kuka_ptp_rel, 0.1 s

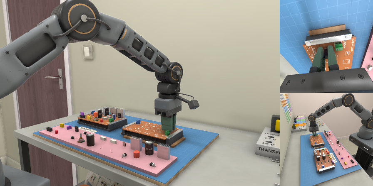R joints 27 46 74 0 59 73, 557 -257 61, 1 0 -100, -99 17 -1, 11. Torso joints 493. Base. Camera -141 -496 306, 88 44 -17, 44 -90 -1

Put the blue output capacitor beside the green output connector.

PTP_REL {A1 0.02, A2 -0.06, A3 0.06, A4 0.05, A5 -0.09, A6 -0.04}
GRIP(26.3)
